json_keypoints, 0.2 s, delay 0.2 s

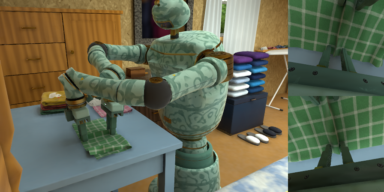R 483 70 834, 8 0 -100, 0 -100 0, 24. L 589 66 835, -8 0 -100, 0 100 0, 26. Base. Camera 748 785 1204, -48 -83 -30, -86 50 -1
{"right": {"points": [473.1, 70.3, 954.1, 483.1, 92.1, 834.5, 483.3, 48.4, 834.5]}, "left": {"points": [598.6, 66.3, 954.7, 589.0, 89.0, 835.0, 588.8, 43.4, 835.1]}, "base": [0.0, 0.0, 0.000]}

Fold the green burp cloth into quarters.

{"right": {"points": [475.1, 70.6, 950.7, 483.7, 86.8, 830.9, 483.8, 53.8, 831.0]}, "left": {"points": [600.5, 65.6, 950.9, 589.6, 82.6, 831.5, 589.6, 49.7, 831.3]}, "base": [0.1, 0.2, 0.000]}
